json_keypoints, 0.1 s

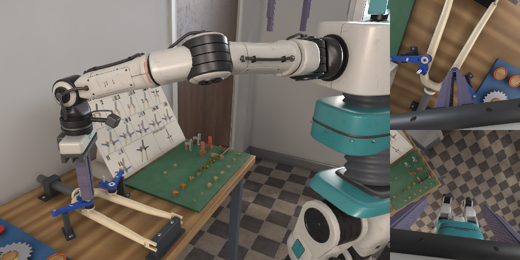R 366 73 469, 0 0 -100, 0 -100 0, 128. L 118 787 96, 0 -1 -100, -96 26 0, 8. Base. Camera -550 754 513, 87 -32 -37, -34 -94 1
{"right": {"points": [365.6, 72.7, 589.5, 365.6, 146.8, 469.5, 365.6, -1.2, 469.4]}, "left": {"points": [118.0, 788.1, 216.1, 104.9, 791.1, 96.1, 131.6, 783.8, 96.2]}, "base": [0.0, 0.0, 0.000]}

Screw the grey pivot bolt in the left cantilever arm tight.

{"right": {"points": [365.4, 72.6, 589.5, 365.4, 146.7, 469.6, 365.5, -1.3, 469.5]}, "left": {"points": [117.6, 788.8, 217.1, 99.6, 793.2, 97.1, 136.0, 783.5, 97.2]}}
